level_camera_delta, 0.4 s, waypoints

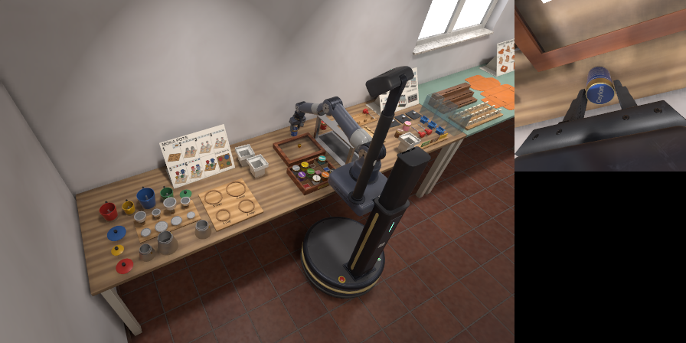R 298 1452 1854, -9 98 18, -89 0 -46, 51. Base. Camera 1510, 1 72 70, 100 -1 0

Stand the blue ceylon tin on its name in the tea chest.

R499491500500500500488 B500500500
